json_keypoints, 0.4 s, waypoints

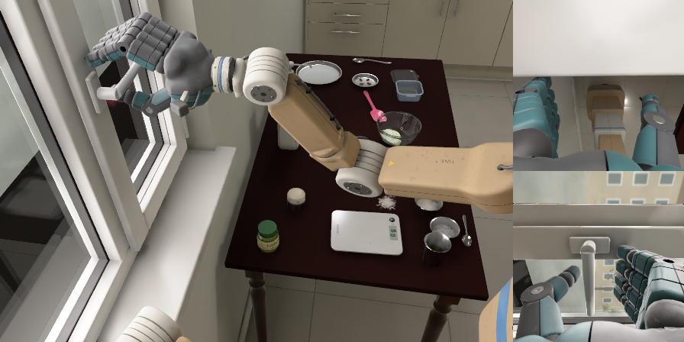R 789 -296 1533, 100 3 1, -1 -1 100, 62, tips 0 -45 180, 43 42 183, 14 42 183, -14 42 183, -43 42 183. L 633 83 1064, 0 0 -100, 0 -100 0, 156, tips 0 97 180, 43 -93 183, 14 -93 183, -14 -93 183, -43 -93 183. Camera 390 362 1937, 18 -72 -67, -98 -19 -5
{"right": {"points": [669.0, -299.2, 1531.9, 789.3, -295.5, 1492.1, 788.6, -296.3, 1573.9], "thumb": [0.0, -45.4, 180.0], "index": [42.7, 42.3, 183.2], "middle": [14.2, 42.3, 183.2], "ring": [-14.2, 42.3, 183.2], "little": [-42.7, 42.3, 183.2]}, "left": {"points": [633.1, 82.7, 1184.2, 633.0, -5.2, 1064.0, 632.8, 171.2, 1064.4], "thumb": [0.0, 96.6, 180.2], "index": [42.7, -93.4, 183.4], "middle": [14.2, -93.4, 183.4], "ring": [-14.2, -93.4, 183.4], "little": [-42.7, -93.4, 183.4]}}

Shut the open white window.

{"right": {"points": [667.4, -300.4, 1529.3, 787.2, -297.7, 1500.5, 787.5, -298.2, 1557.1], "thumb": [0.0, -31.8, 180.0], "index": [42.7, 29.5, 183.2], "middle": [14.2, 29.6, 183.2], "ring": [-14.2, 29.5, 183.2], "little": [-42.7, 29.5, 183.2]}, "left": {"points": [634.5, 83.8, 1183.2, 634.3, -4.2, 1063.0, 634.1, 172.2, 1063.4]}}
